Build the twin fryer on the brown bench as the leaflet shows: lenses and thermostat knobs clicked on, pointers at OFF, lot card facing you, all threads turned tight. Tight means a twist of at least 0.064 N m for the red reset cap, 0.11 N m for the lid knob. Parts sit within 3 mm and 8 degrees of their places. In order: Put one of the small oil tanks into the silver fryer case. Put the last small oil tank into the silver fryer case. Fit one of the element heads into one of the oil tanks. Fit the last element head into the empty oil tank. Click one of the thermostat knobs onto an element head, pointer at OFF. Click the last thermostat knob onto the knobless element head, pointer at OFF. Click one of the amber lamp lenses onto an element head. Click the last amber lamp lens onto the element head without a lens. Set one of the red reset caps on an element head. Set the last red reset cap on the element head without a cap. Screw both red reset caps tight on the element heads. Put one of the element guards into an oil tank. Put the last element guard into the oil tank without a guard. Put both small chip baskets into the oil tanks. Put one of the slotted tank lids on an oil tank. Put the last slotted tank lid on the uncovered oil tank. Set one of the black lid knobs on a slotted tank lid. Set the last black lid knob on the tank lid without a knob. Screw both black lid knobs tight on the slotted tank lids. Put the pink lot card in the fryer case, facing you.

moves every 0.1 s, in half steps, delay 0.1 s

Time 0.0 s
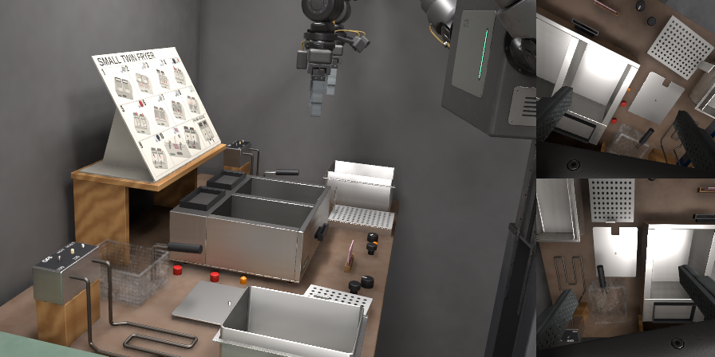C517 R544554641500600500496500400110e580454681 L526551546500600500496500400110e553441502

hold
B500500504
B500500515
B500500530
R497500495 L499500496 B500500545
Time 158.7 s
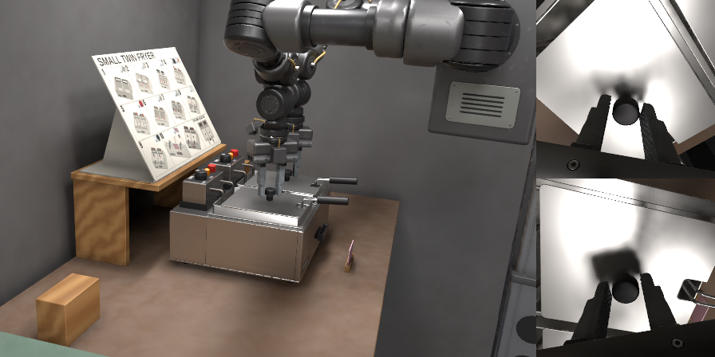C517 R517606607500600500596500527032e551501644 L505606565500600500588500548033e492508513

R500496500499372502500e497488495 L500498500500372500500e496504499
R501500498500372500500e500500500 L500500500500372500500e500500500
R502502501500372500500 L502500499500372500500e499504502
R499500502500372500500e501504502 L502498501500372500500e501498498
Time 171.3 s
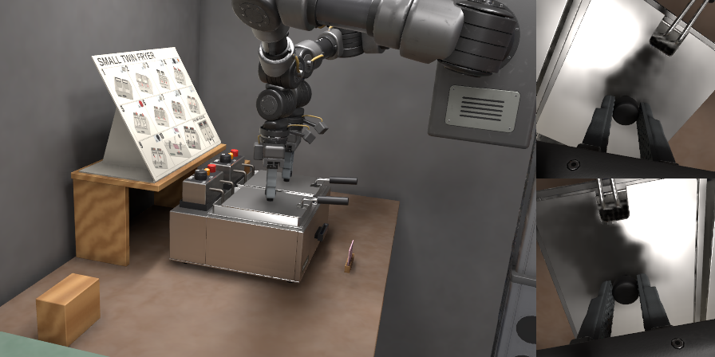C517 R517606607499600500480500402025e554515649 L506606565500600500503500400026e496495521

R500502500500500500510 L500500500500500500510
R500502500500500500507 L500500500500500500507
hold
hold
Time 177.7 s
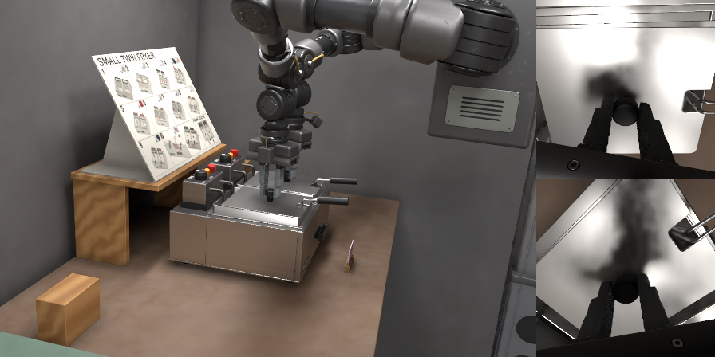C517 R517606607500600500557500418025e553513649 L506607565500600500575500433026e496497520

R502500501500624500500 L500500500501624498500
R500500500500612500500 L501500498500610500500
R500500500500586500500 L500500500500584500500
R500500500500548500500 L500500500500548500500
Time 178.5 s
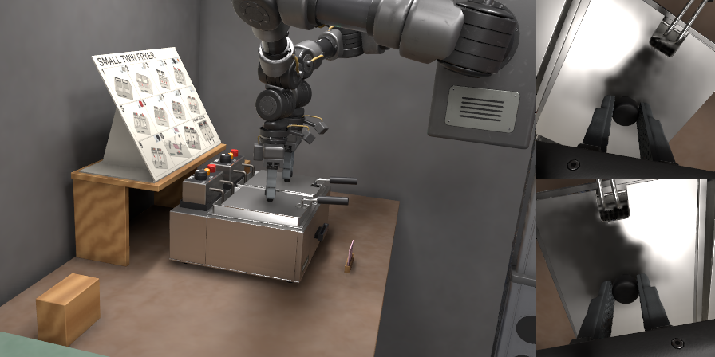C517 R517606607500600500480500402025e554516650 L506607565500600500502500400026e497494521

R500500500500500500507 L500500500500500500507
hold
hold
R501500498500498500500 L501500498500498500500
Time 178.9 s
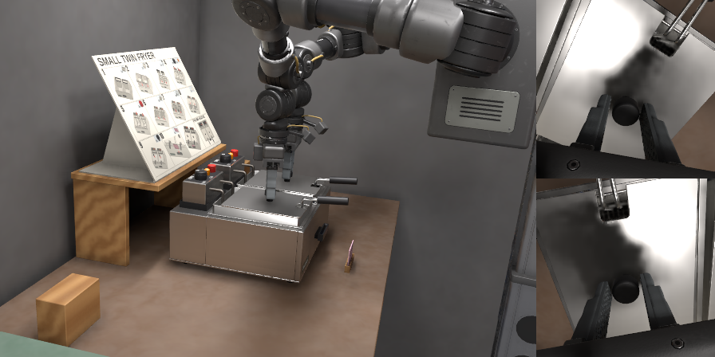C517 R517606607500600500480500402032e554516650 L506607565500600500502500400033e497494521

R501500498500474500500e497490497 L501500498500472500500
R500500500500440500500 L500500500500440500500
R500498500500406500500 L500498500500406500500
R502500501500386500500e494472494 L500498500500386500500
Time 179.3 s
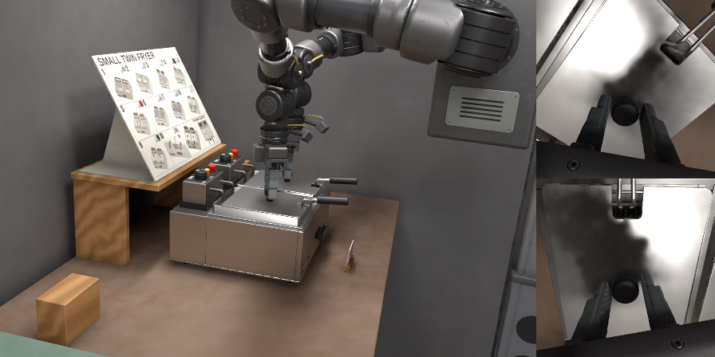C517 R517607607500600500513500401032e554514649 L506607565500600500536500407033e496496519

R500500500500374500500 L502500501500374500500
R500500500500374500500 L500500500500372500500
R501500498500372500500 L500500500498370499500
R501500498500372500500e491468489 L500500500498374499500
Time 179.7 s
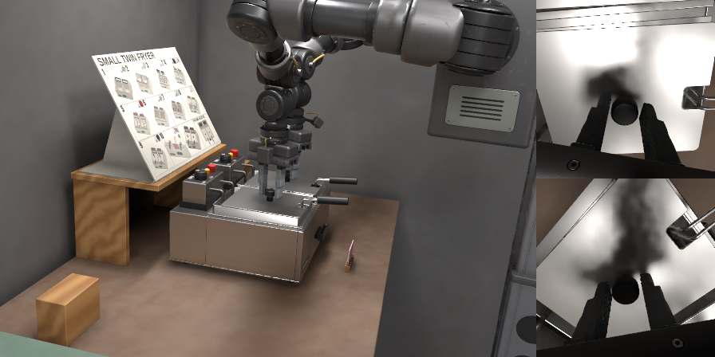C517 R517607607500600500583500444032e552508648 L506606565501600500594499465033e493502516

R500500500500372500500 L500500500500372500500
R499498502500372500500 L502500499499372502500
R500498500500372500500 L500500500499372502500
R501500498500370500500e493470483 L502500501500372500500
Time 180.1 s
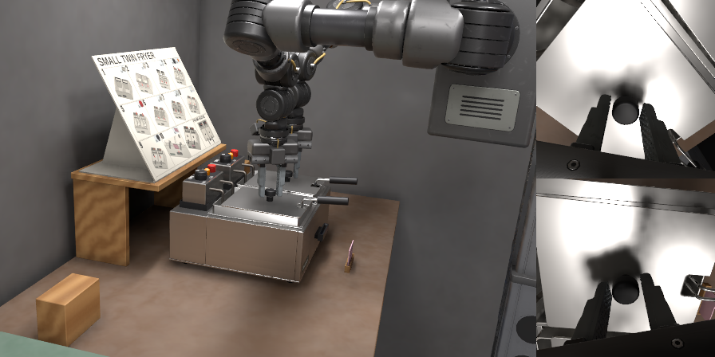C517 R517607607500600500597500526032e551503645 L506607565500600500588500548033e492509513

R500500500500372500500 L500500500500372500500e497528491
R502500501500374500500 L501500498498372499500
R500498500500374500500e499488496 L500500500498372499500e503500503
R502500501500372500500e502504507 L500502500500372500500
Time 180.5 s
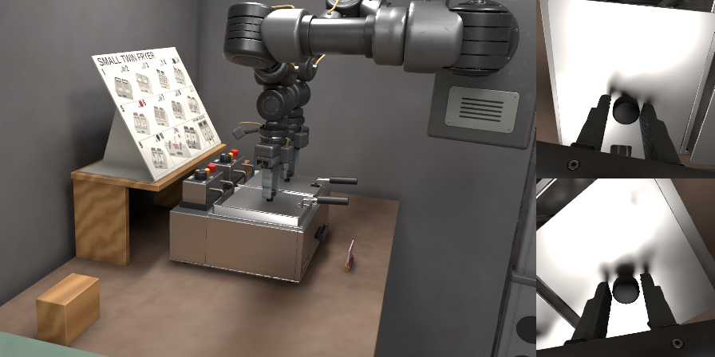C517 R517607607500600500544500590032e550498642 L506607565501600500521500598033e492513512

R500500500500372500500 L499498502499372502500e501494504
R499500502500372500500e501502502 L502500501500372500500e499502502
R501500498500372500500 L500500500500374500500e500496500
R500500500500370500500e502506507 L501500498500372500500e499498502
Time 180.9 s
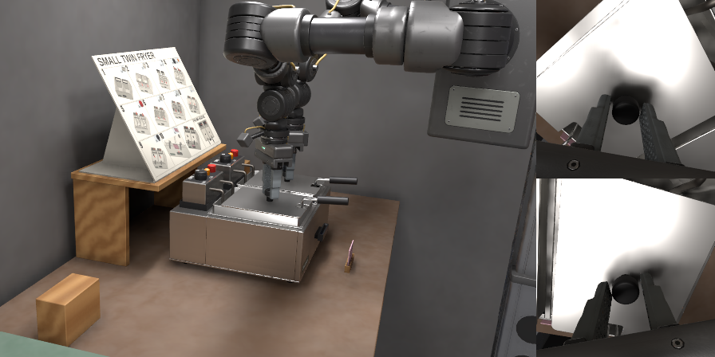C517 R518607607500600500460500592032e550498642 L506607565500600500440500580033e492512512

R500500500500372500500 L501500498498372499500e501504498
R500500500498374499500e503506505 L502500501498372499500e502498501
R500498500500372500500e501500502 L499500502500370500500
R501502498500372500500e503508505 L500500500500372500500e501494504
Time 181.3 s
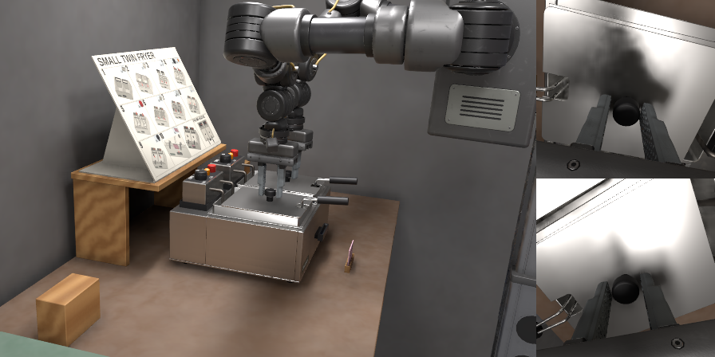C517 R517607607500600500409500541032e550498642 L506607565500600500402500518033e492512512

R500500500500382500500 L501500498500384500500
R500500500500400500500 L501498498500400500500
R500498500500434500500 L502500499500432500500
R501500498500468500500
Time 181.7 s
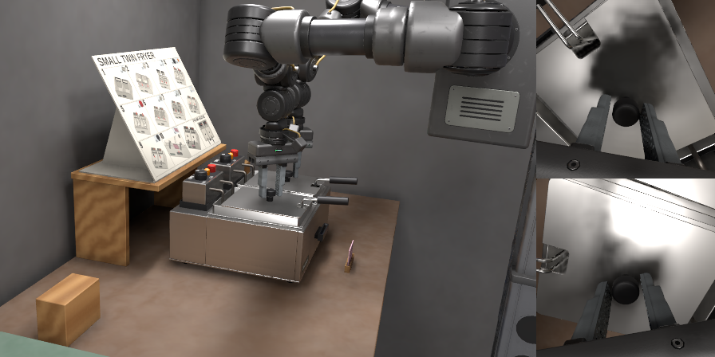C517 R517607607500600500406500465032e550497641 L506607565500600500417500444033e492514511

hold
R502500501
hold
R500500500500502500490 L500500500500500500490
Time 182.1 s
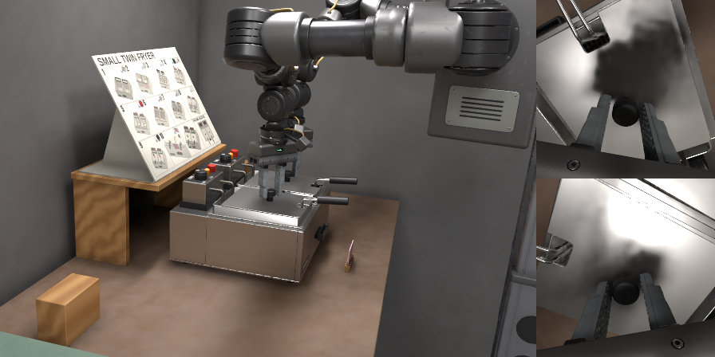C517 R518607607500600500408500461032e550496641 L506607565500600500419500441033e492514511

hold
hold
hold
R500500500500512500500 L500500500500512500500e501490504
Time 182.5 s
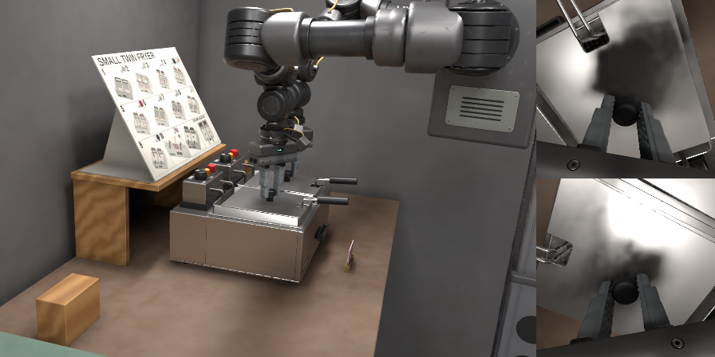C517 R517607607500600500407500462026e550497641 L506607565500600500419500441026e492514511

R500500500500542500496 L500500500500544500496
R500500500500576500500 L500500500500578500500
R500500500500606500500 L500500500500606500500
R500500500500620500500 L500500500500620500500e503472511
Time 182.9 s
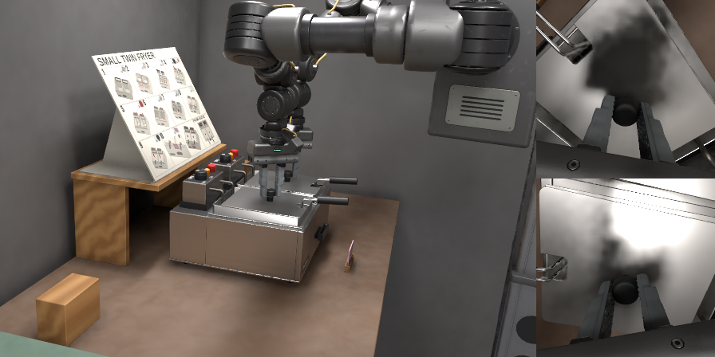C517 R517607607500600500400500505025e550500643 L506607565500600500402500482026e492511512

R500500500500626500500 L500500500500626500500
R500500500500628500500 L500500500500628500500
R500500500500630500500 L502500501500628500500e506470514
R500500500500628500500 L500500500500628500500
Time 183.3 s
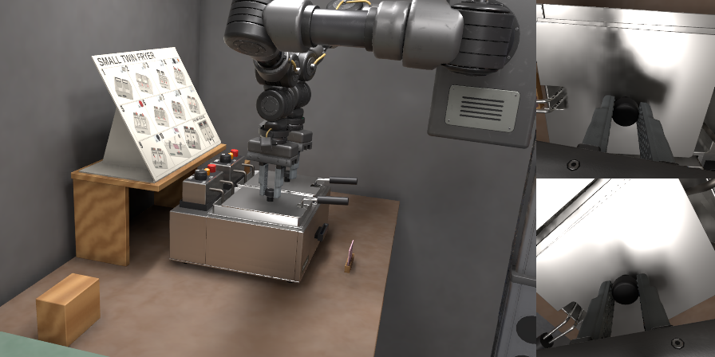C517 R517607607500600500430500571025e551504645 L506607565500600500415500553026e493507514

R502500501500628500500e507522511 L502500501500628500500
R502500501500628500500 L500500500500630500500
R500500500500628500500 L500500500500628500500e508468515
R501498498500628500500 L500500500500628500500
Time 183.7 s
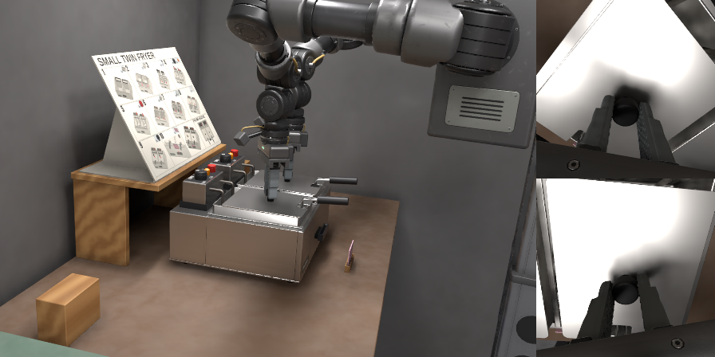C517 R518607607500600500519500598025e553511648 L506607565500600500495500600026e494500518

R500498500500628500500e505514506 L500500500500626500500
R500500500500628500500e499506502 L500498500500628500500e503490505
R500500500500628500500 L500498500500628500500e499502498
R501498498500628500500e500496500 L498500499501628498500
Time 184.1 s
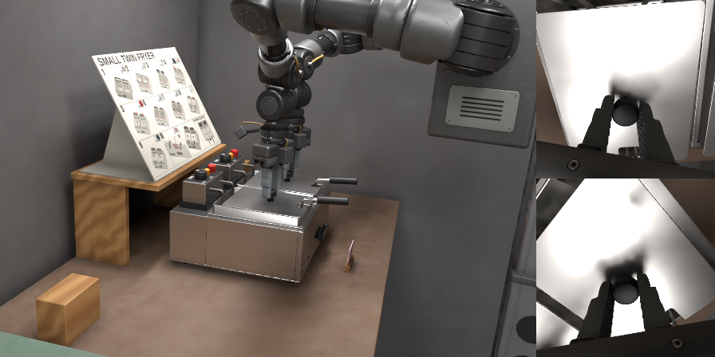C517 R517607607500600500586500551025e554513649 L506607565500600499572500569026e495497519

R501498498500628500500 L498500499501628498500e500498500
R500498500500626500500e500494500 L500498500500628500500e500500500
R500500500500630500500e500504500 L500498500502630501500e497506495
R500498500500630500500e500494500 L498498499502630501500
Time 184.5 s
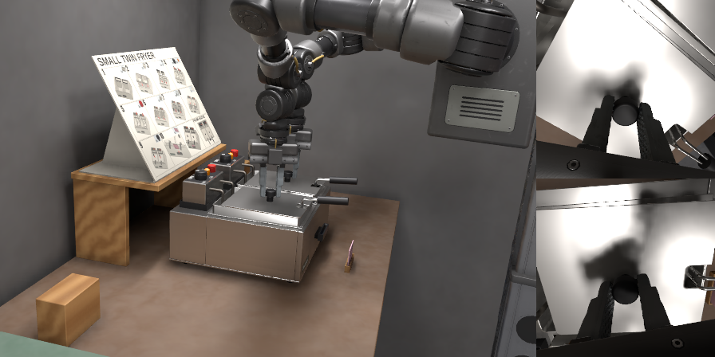C517 R517607607500600500598500479026e554513649 L506607565500600499600500502026e496497520

R501498498500630500500e500500500 L500500500501628498504e499498498
R500498500500630500504e500500500 L500500500500630500500
R500500500500630500500e496500499 L502500501500630500500e497508497
R500500500500622500500 L501500498500626500500
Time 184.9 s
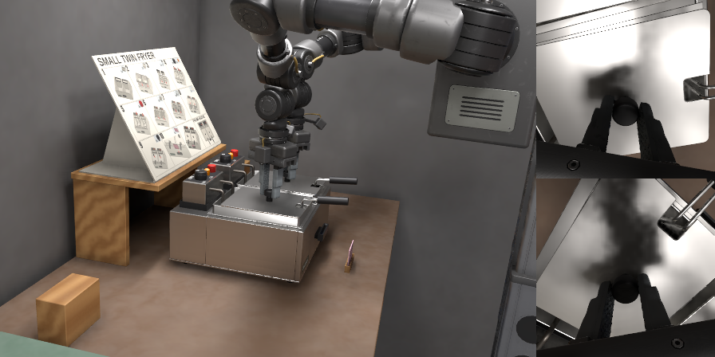C517 R517607607500600500548500412026e554513649 L506607565500600500567500426026e496497520

R502500501500610500500 L501500498500612500500
R500500500500588500500 L500498500500586500500
R500500500498550499500 L502498501500550500500
R502500501500520500500e500498500
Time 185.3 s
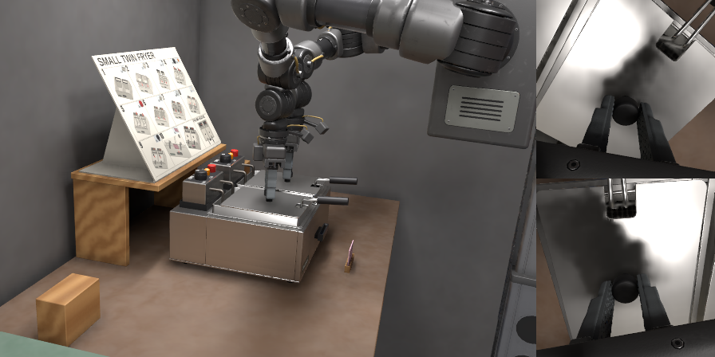C517 R517607607500600500481500402025e554516649 L506607565500600500505500400026e497495521

hold
R500500500500502500506 L500498500500502500506
hold
R500500500500500500510
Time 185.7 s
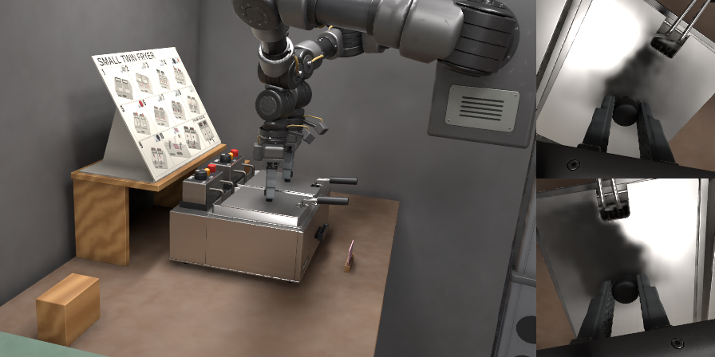C517 R517607607500600500480500402025e554515649 L506607565500600500503500400026e497494521

R500500500500500500508
L502500501500500500500
hold
L501500502500500500510
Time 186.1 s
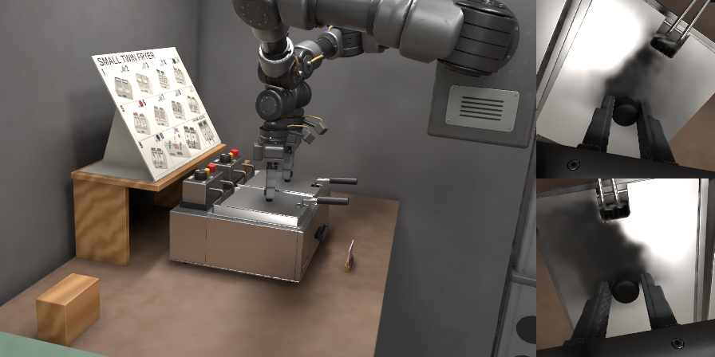C517 R517607607500600500480500402033e554515649 L506607565500600500503500400026e497494521

L501498502500500500507
R502500501500498500500 L502498501
R500500500500472500500 L501490498
R500500500500438500500 L501480498
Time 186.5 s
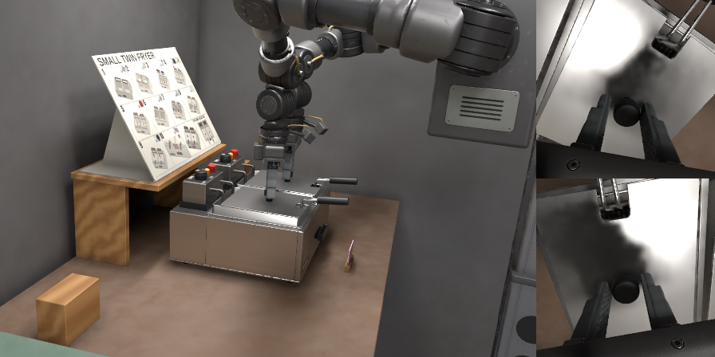C517 R518607607500600500485500401033e554515649 L506606566500600500503500400033e497494521

R501498498500404500500 L500462500
R502498499500384500500e494474494 L502452501500500500485
R500498500500374500500 L510448501500494500500
R500498500500370500500 L523454501500486500500
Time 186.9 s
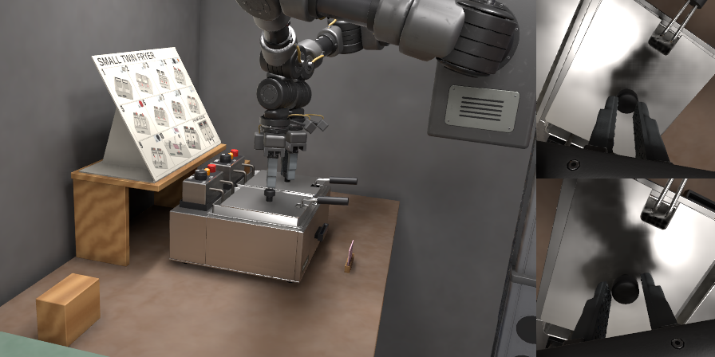C517 R518607607500600500553500415033e553511648 L507598566500600500504500400018e497488520

R500498500500370500500e491466489 L540472506500474500500
R500500500500370500500 L556494509500464500500
R500500500499370502500 L570514509498456499500
R502500501500370500500 L577526509498450499500
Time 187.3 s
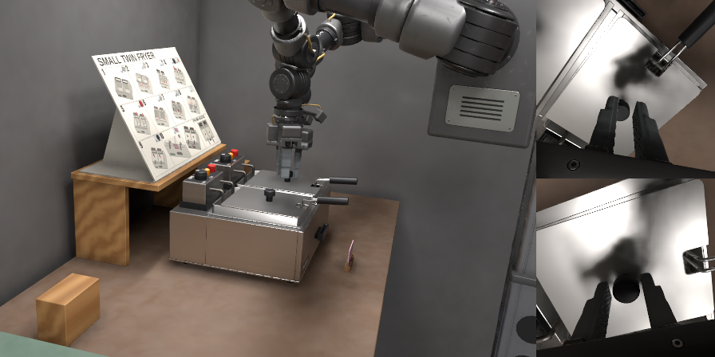C517 R517607607500600500599500486033e552505646 L516595567500600500526500403018e499487522

R502498501500368500500e493468488 L579532509500448500500
R500500500500370500500 L577534509500450500500
R500500500499370502500 L574538506500452500500
R501500498500370500500 L576542504500452500500
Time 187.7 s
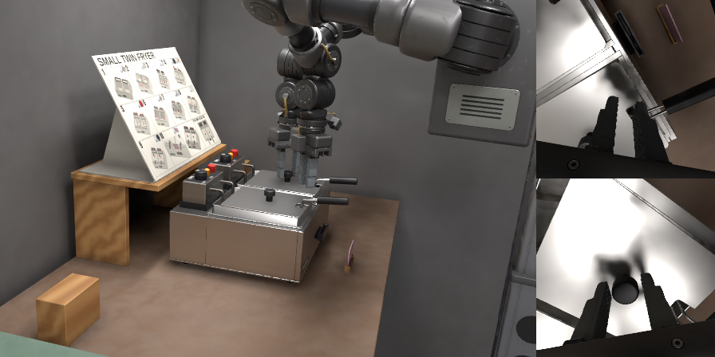C517 R518607607500600500581500559033e551501644 L529601568500600499553500415018e501493528

R500498500500370500500e497484491 L572544503500450500500
R500498500500370500500e501500502 L572546505500450500500
R502500501500370500500 L568548502500452500500
R500500500500370500500e501502502 L568552502500452500500e523576528
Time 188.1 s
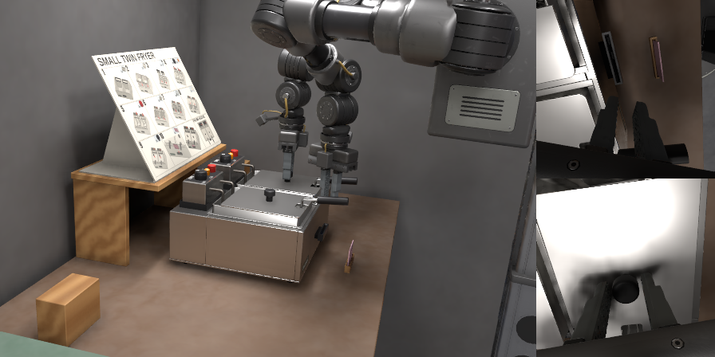C517 R518607607500600500496500600033e550498643 L545611569500600499580499440018e506506538

R500500500500370500500 L561556498500454500500e521588519
R500498500500370500500e503504505 L555560492500456500500e520594510
R500498500500368500500 L541564487502464501500e516596496
R501500498500368500500e501504504 L529566486502472501500e514590490
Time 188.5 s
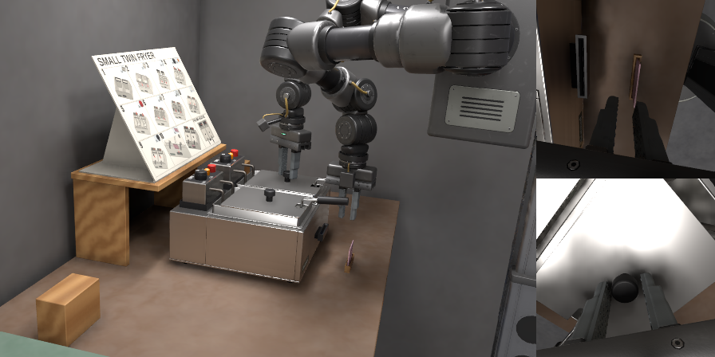C517 R518606607500600500428500569033e550497642 L555621568501600499593499463018e509519540

R500500500500370500500e501502502 L514556488499484502500e511562491
R501500498500372500500e501504504 L506542494e507536496
R500500500500382500500 L501522498e504516499
R502498501500398500500 L500510500e501508498
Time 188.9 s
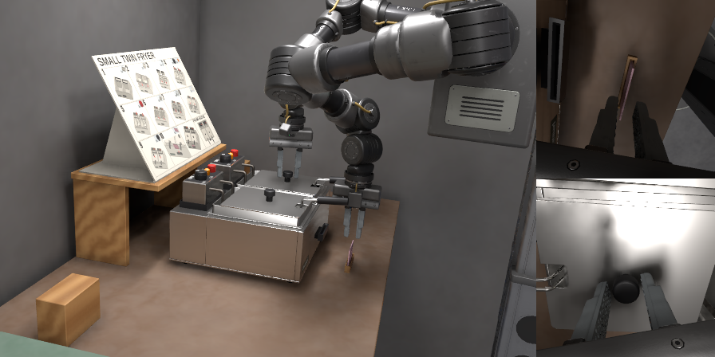C517 R518607607500600500401500490033e550498643 L557631566500600499596500473018e512532539

R500498500500432500500 Le500500500
hold
hold
hold
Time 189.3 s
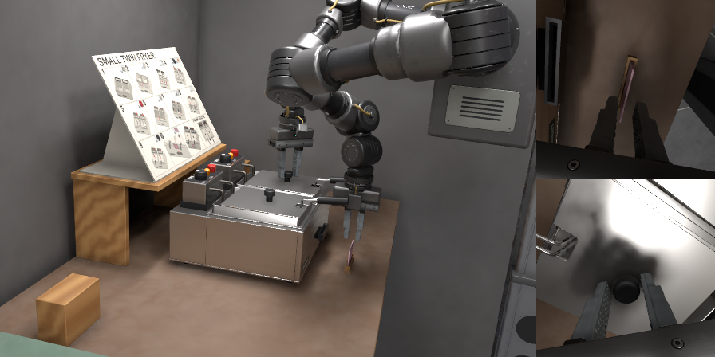C517 R518606607500600500412500452033e550496641 L557631566500600499596500473018e512533539

R500500500500500500489
hold
hold
hold
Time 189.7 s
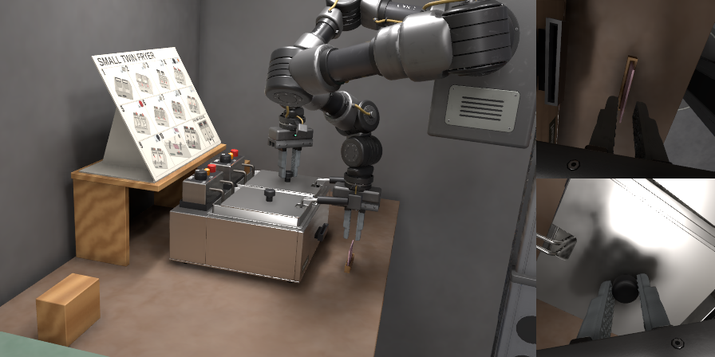C517 R518606607500600500412500452026e549496641 L557631566500600499596500473018e512533539

R500500500500502500500
R500500500500528500496
R500500500500562500500
R502500501500598500500
R500500500500618500504
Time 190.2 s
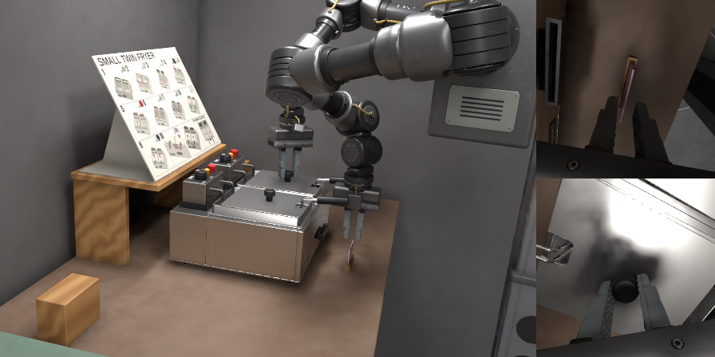C517 R518606607500600500403500476026e550498643 L557631566500600499596500473018e512533539

R500500500500628500500
R500500500500630500500
R500500500500632500500
R500500500500632500500
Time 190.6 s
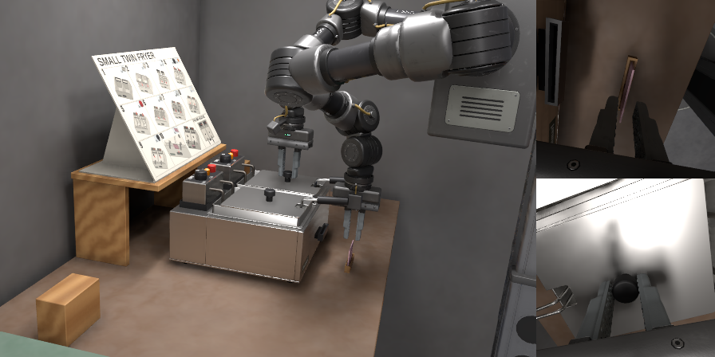C517 R518606607500600500417500556026e552504646 L557631566500600499596500473018e512533539

R500500500500634500500e505526510 Le500500500
R500500500500632500500
R500500500500634500500
R498500499500632500500
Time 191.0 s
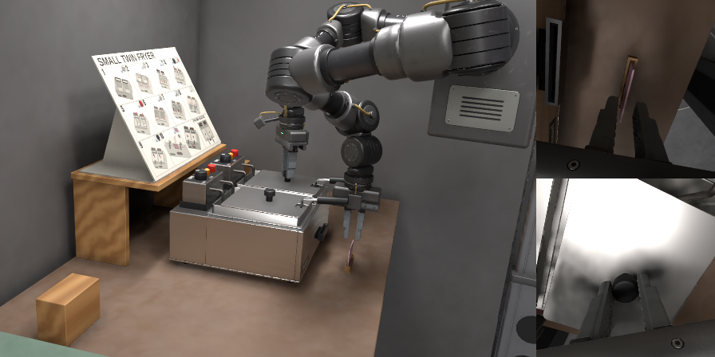C517 R518606607500600500479500598026e553508648 L557631567500600499596500473018e512533539

R498500499500630500500
R500500500500632500500e503510503
R501502498500632500500e499502498
R501500498500634500500e497500497
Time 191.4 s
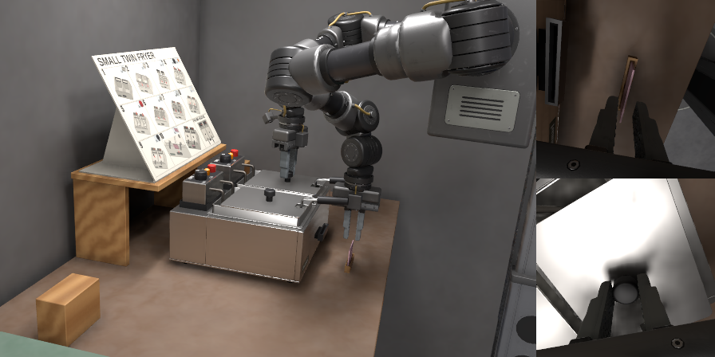C517 R518606607500600500569500573026e554512649 L557631567500600499596500473018e512533539

R501500498500634500500e500500500 L501500498
R499500498500632500500
R498500499500634500500e499494498
R498500499500634500500
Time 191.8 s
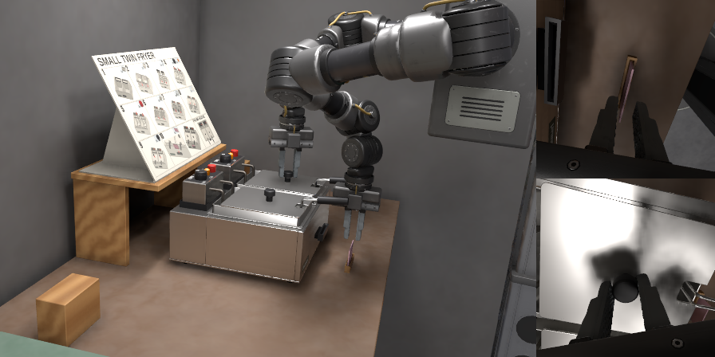C517 R518606607500600500600500493026e554513649 L557631566500600499596500473018e512533539

R500500500500632500500e497494497
R501500498498632499500e501504502
R500500500500632500500e497492497
R500500500500632500500e500504500
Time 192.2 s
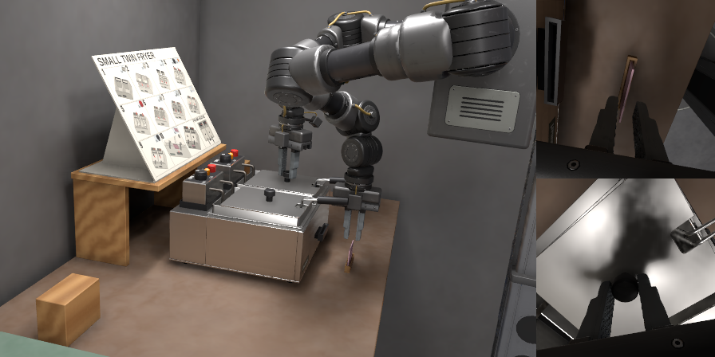C517 R517606607500600500559500419026e553513649 L557631566500600499596500473018e512533539

R500500500500620500500
R500500500498604499500
R501500498498570499500e503510503
R501500498500534500500
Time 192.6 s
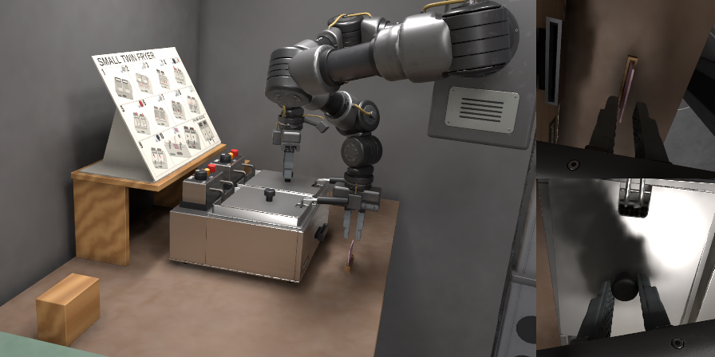C517 R517606607500600500495500400026e554515649 L557631566500600499596500473018e512533539

hold
R501500498500502500506
hold
hold
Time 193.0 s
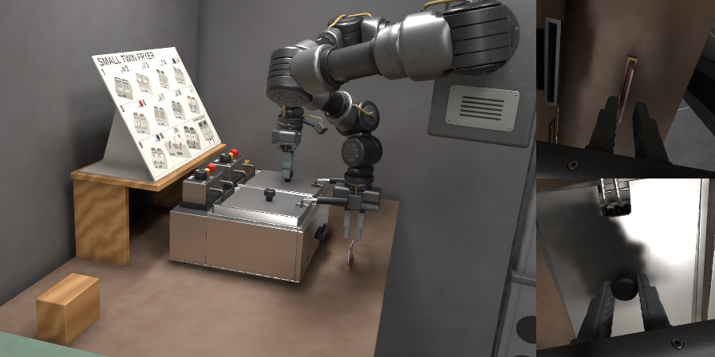C517 R517606607500600500480500402025e554515649 L557631566500600499596500472018e512533539

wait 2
R498500499
R496500499
R496500501
R498500499500500500510
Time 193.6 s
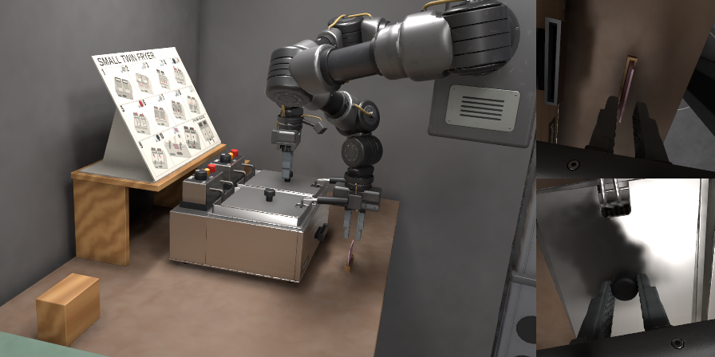C517 R517606607500600500480500402025e554515649 L558631566500600499596500473018e512533539

R498500499500500500507
hold
hold
R502496501
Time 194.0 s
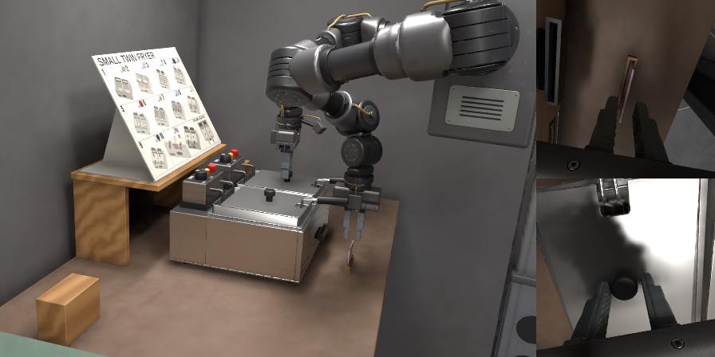C517 R516607607500600500480500402032e554515649 L557631566500600499596500473018e512533539

R502480501 L502504501
R501460502e499460504 L501508502501498498500
R503440505500494500500e501436511 L501514502
R510428514500484500512e510420516 L499514502
